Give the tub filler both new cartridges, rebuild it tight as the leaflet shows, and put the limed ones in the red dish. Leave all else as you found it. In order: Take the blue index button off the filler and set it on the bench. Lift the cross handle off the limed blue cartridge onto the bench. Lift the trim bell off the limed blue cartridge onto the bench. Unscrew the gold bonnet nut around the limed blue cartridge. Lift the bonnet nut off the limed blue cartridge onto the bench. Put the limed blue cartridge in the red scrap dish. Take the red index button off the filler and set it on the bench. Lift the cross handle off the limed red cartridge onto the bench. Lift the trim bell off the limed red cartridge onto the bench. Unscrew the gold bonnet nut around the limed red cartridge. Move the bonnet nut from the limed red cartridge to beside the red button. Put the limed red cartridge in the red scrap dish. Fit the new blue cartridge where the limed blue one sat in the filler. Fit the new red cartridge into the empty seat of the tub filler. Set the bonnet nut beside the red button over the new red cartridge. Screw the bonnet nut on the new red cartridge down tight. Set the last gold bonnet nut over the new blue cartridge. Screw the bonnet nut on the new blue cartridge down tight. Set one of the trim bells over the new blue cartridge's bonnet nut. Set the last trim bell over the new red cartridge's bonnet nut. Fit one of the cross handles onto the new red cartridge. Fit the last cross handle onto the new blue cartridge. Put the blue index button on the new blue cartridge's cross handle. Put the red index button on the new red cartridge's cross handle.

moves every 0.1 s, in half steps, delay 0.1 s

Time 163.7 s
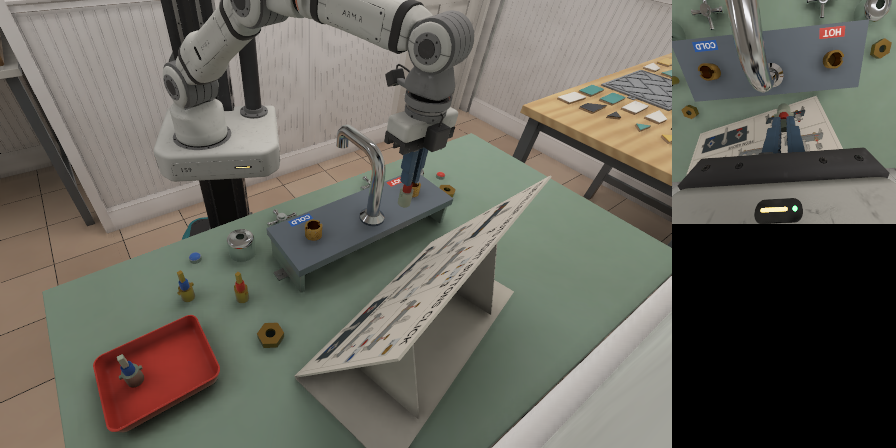C543 R540602385500600500583500556008e470544447

R427530425
R422528428
R419526431
R415522434
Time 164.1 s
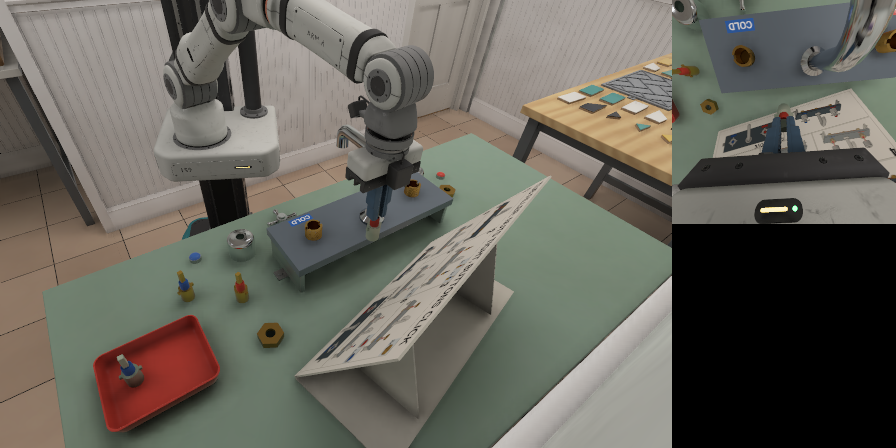C543 R524608368500600500583499556008e463544439

R413522436
R412522438
R410520439
R409518443
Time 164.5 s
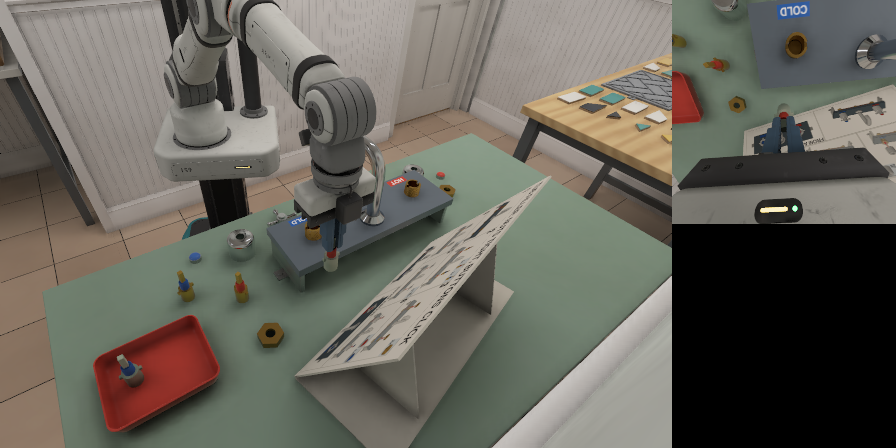C543 R505613355501600500583499556008e455545433

R408518445
R408518445
R406516444
R406514446
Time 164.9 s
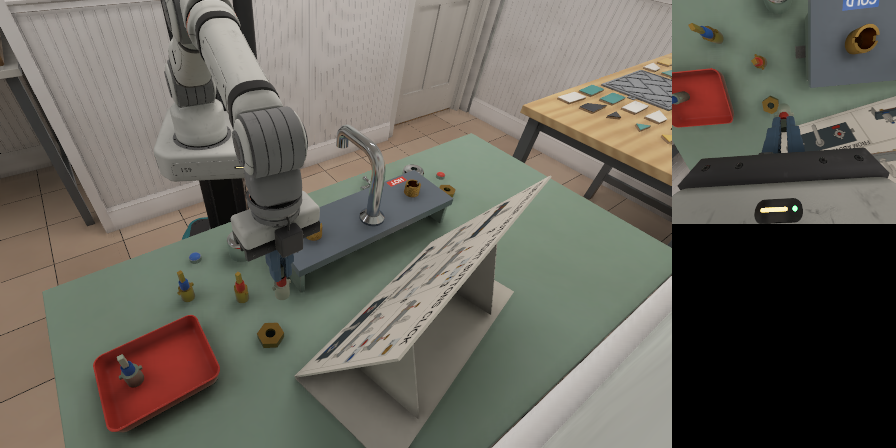C543 R486617342501600500583499556008e446546426

R405516448
R405516448
R405516448
R404516450
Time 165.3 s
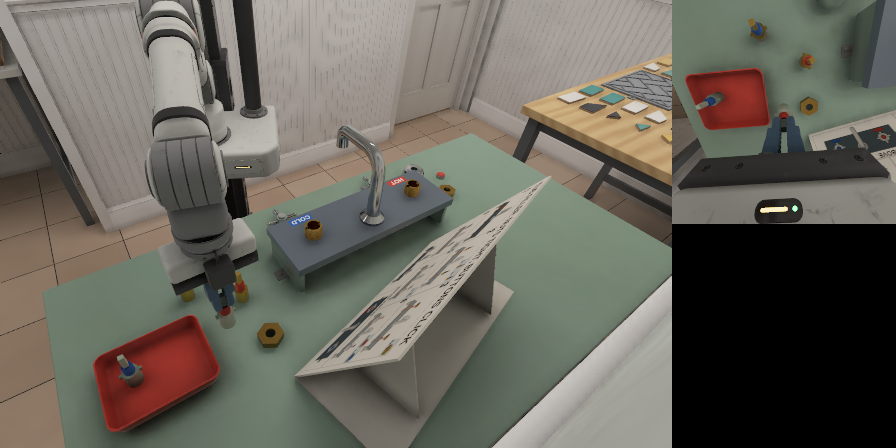C543 R465621331501600500583499556008e437550419

R408518453
R424518462
R446514473
R473506486
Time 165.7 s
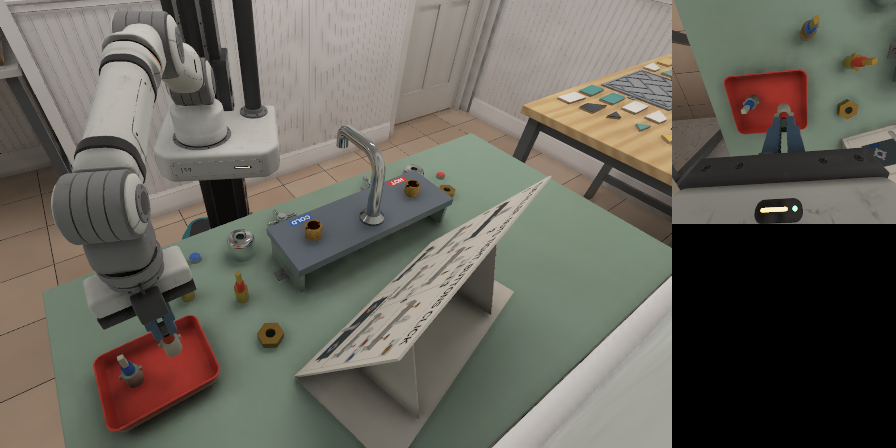C543 R447625321501600500583499556008e429557413

R491502495
hold
hold
hold
R501522502
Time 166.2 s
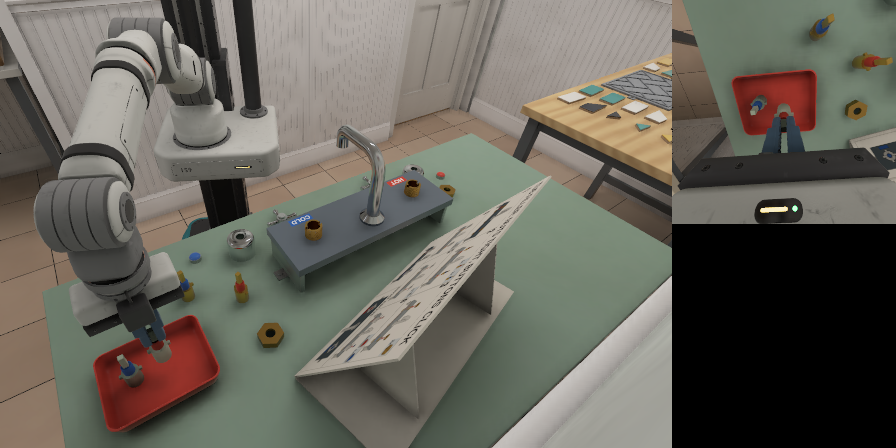C543 R445625320500600500583500556008e427559411

R499544502
R500550500
R500538500
R500526500
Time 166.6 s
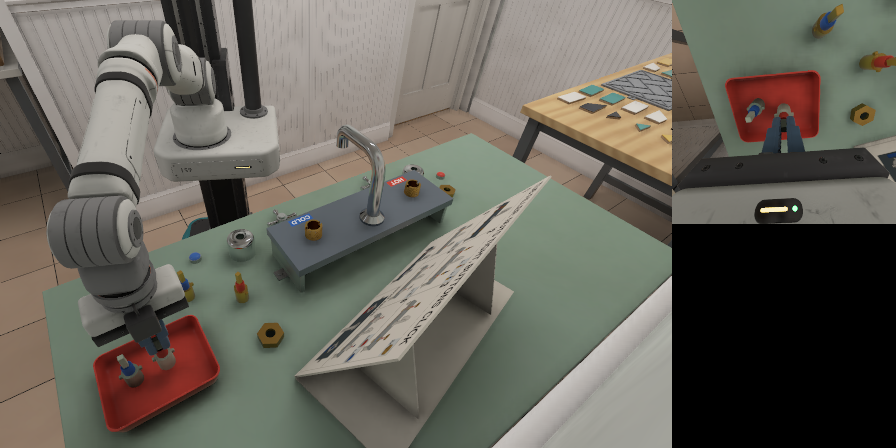C543 R445633320500600500583500556008e427560411

R500518500
R500510500
hold
hold
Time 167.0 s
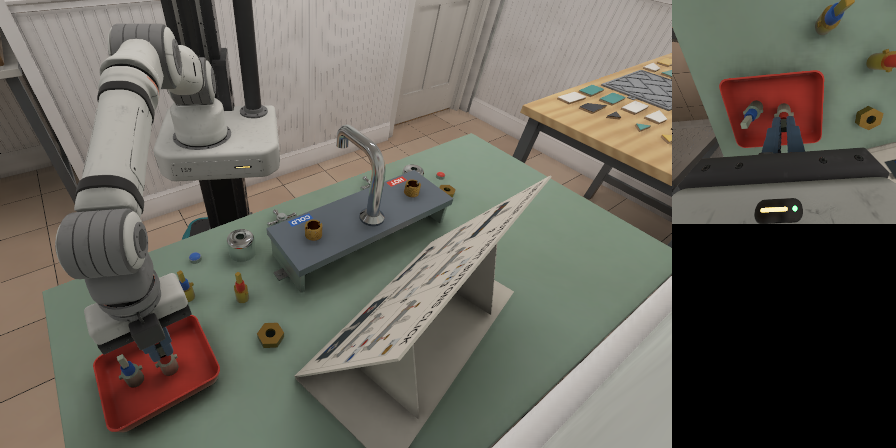C543 R445636320500600500583500556008e428561410

R499504502
R499500502502500501521
hold
hold
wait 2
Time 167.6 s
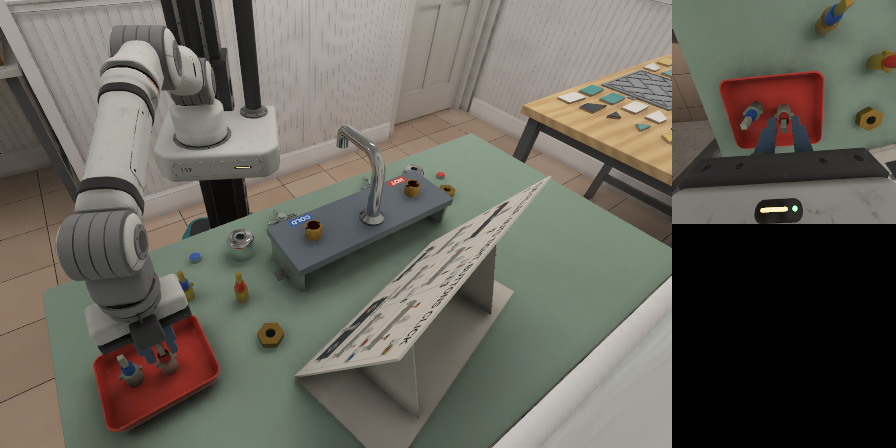C543 R445636320500600500583500556026e428561410

hold
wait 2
R500476500
R499454502
R498452520
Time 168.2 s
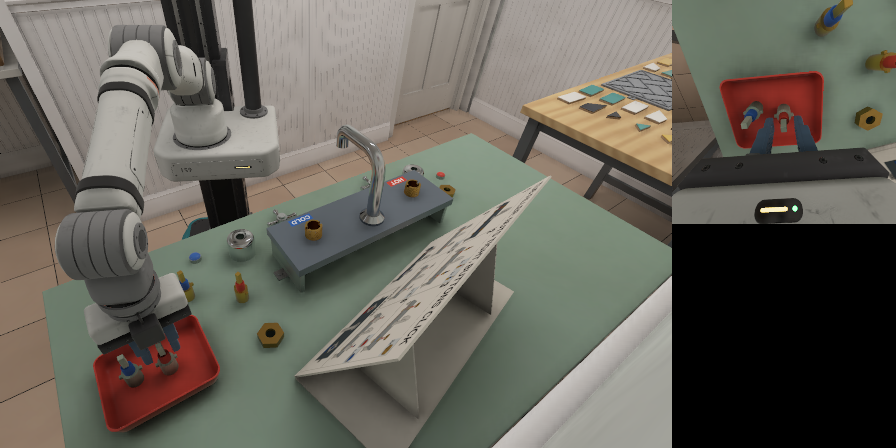C543 R445635320500600501583500556029e428561410

R495470543
R492480573
R489486599
R487490611
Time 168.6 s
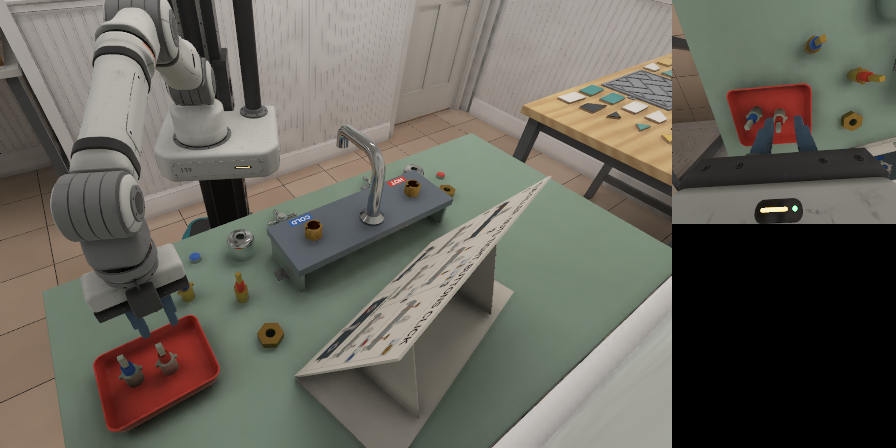C543 R444627329500600500583500556029e426549418

R486494609
R487498590
R492498567
R495500536
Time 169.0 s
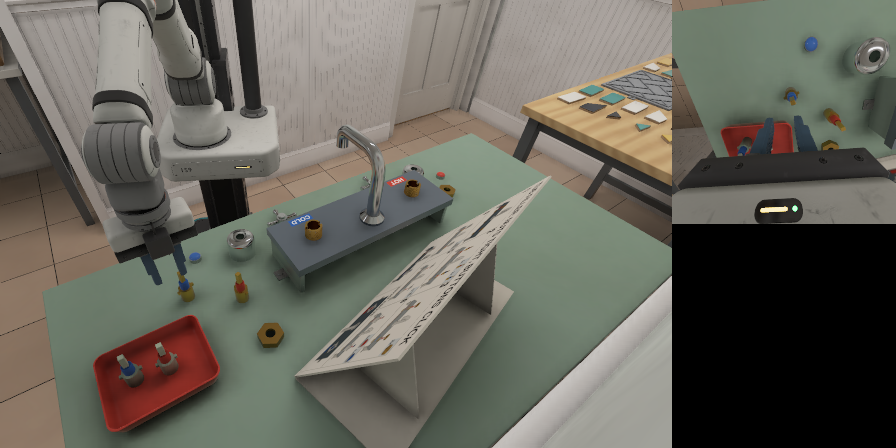C543 R441626351500600500583500556029e424531434

R498500512
hold
R500500500500500500500
R500500500
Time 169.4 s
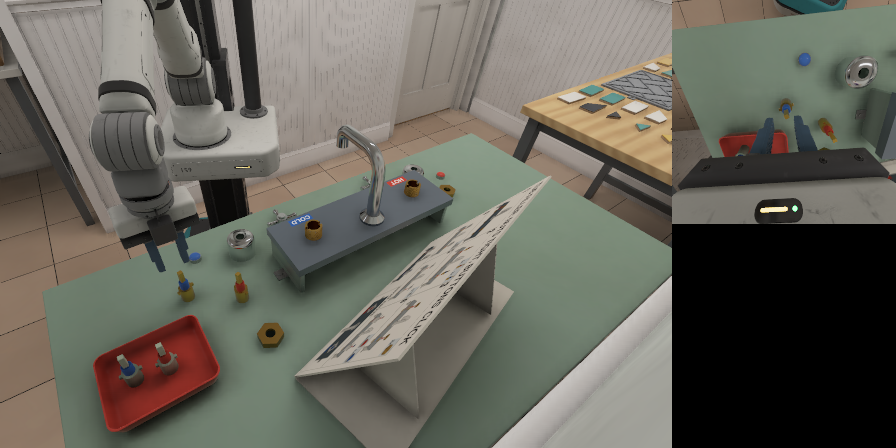C543 R441626355500600500583500556029e423528438

hold
hold
hold
R504510501500486500500
R506522500500470500500
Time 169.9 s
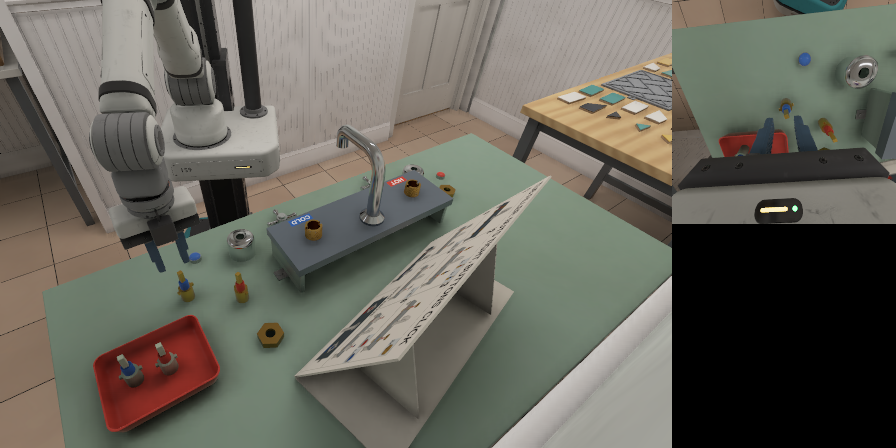C543 R441626355500600500583500556029e423528438

R506534500500458500500
R504538499500456500500
R502540501500470500500
R500536500
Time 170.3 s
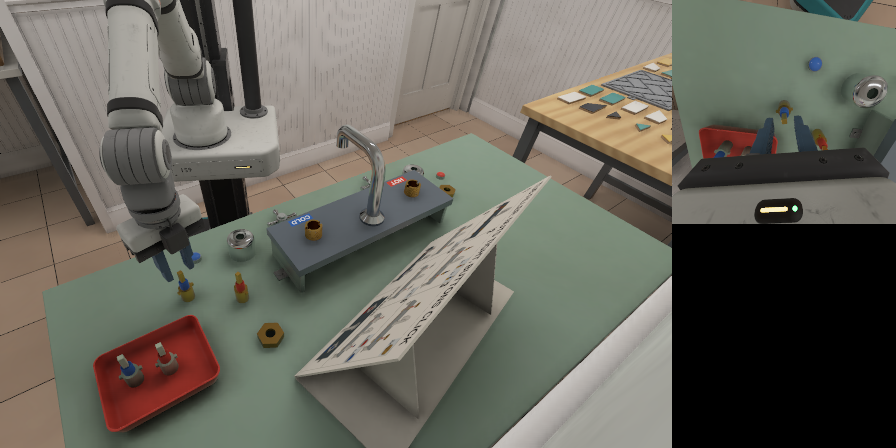C543 R442632355500600500565500576029e424530435

R500522500
R500506500500500500471
hold
hold
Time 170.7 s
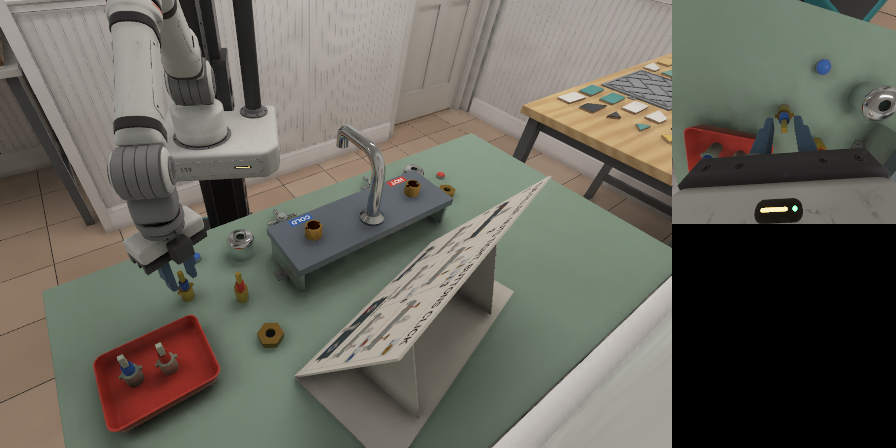C543 R442638355500600500561500579029e425532433

hold
hold
hold
hold
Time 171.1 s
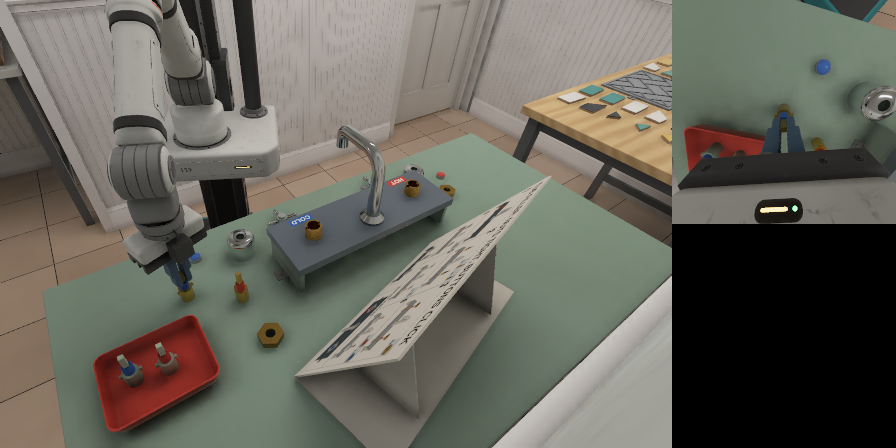C543 R442637355500600500561500579008e425532433

hold
R503478503500502500497
R511454505500504500500
R533438514500506500500
R555438525500508500507
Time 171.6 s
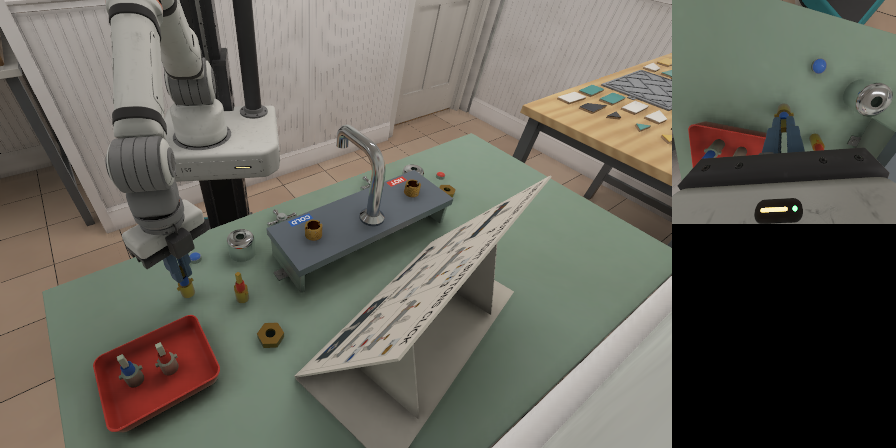C543 R443633356500600500562500578007e425530435

R574442533500512500500
R581448537500514500500
R584456538500514500500
R586462539500516500500
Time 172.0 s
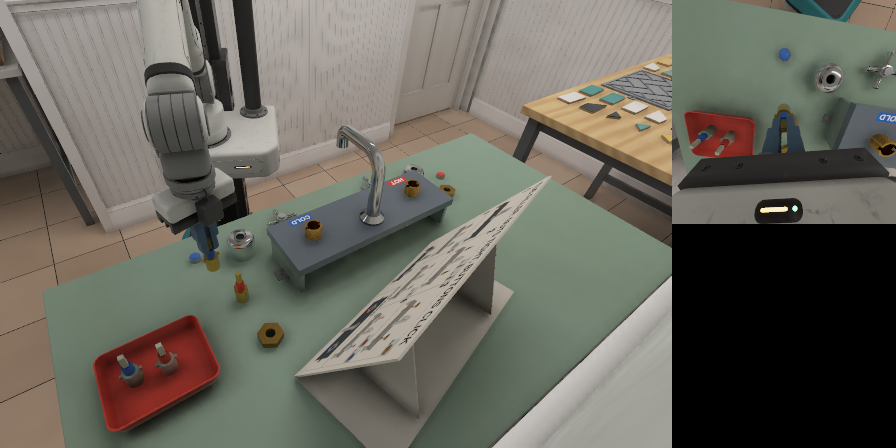C543 R457621362500600500568500573008e430525443

R588466540501516498500
R590468542501516498500
R590472542500516500500
R590474540500514500500
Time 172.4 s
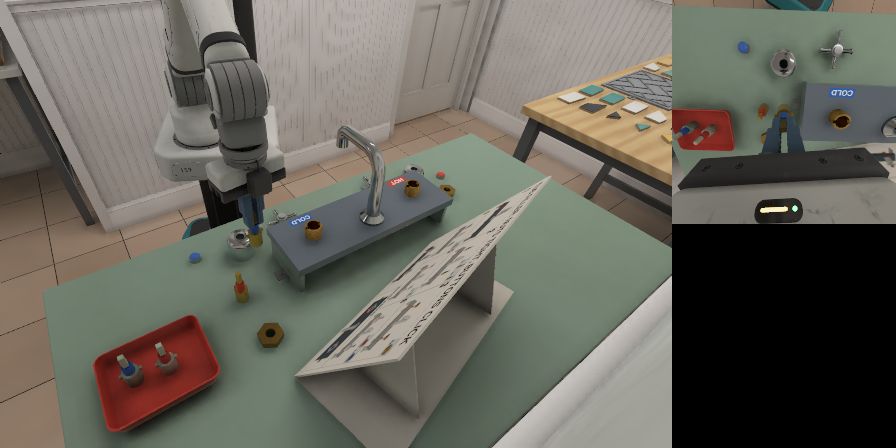C543 R476613371500600500576500565008e436523449

R588478540501512498500
R579484537501510498500
R557496526500506500500
R535506515
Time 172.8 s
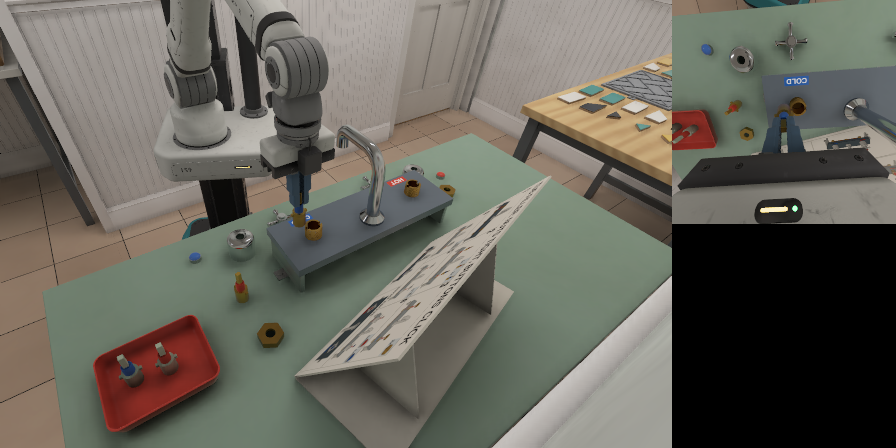C543 R494609379500600500582500557008e443524452

R515506507
hold
hold
hold
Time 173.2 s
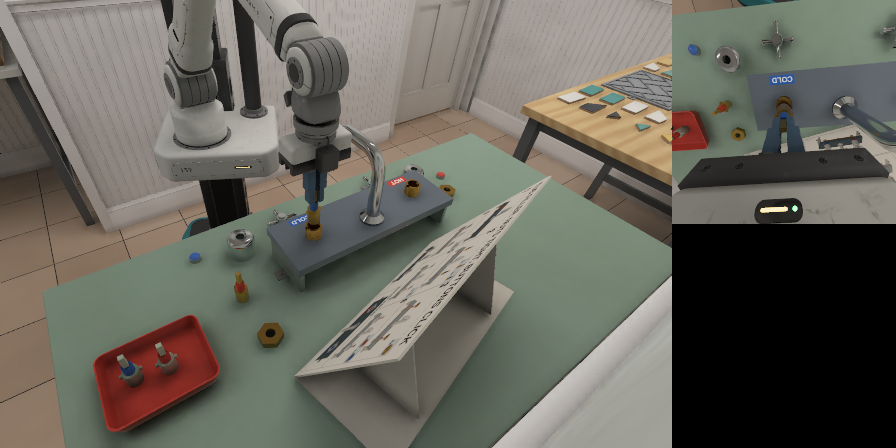C543 R499609381500600500583500556008e445524453

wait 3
R500502500500502500490
R501504498
R501508498
R500508500
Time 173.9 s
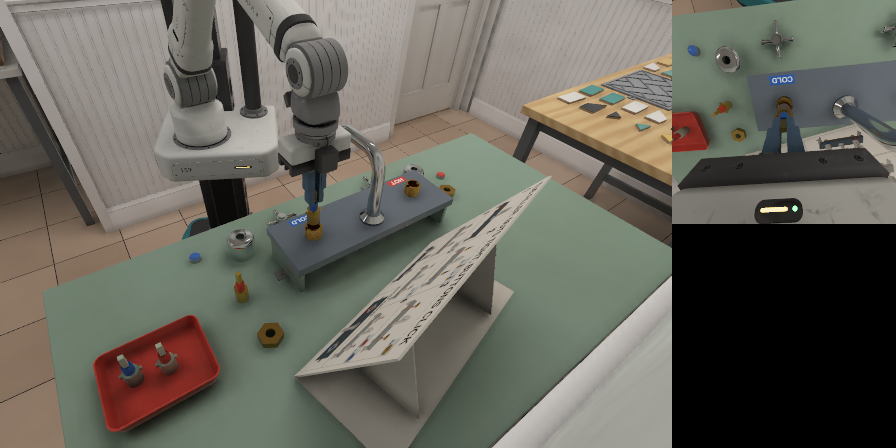C543 R499610381500600500583500556008e445525452

R500508500
R500508500
R500510500
R500512500
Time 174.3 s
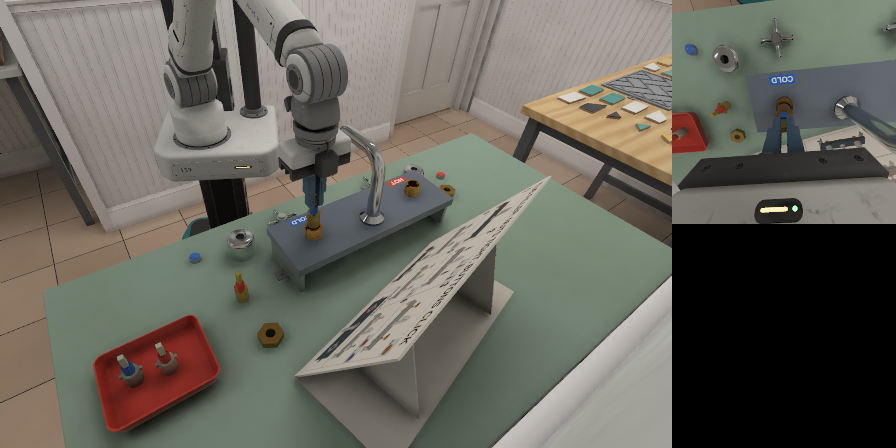C543 R499612381500600500583500556007e446525452

R500510500
R500512500
R499510502
R499510502
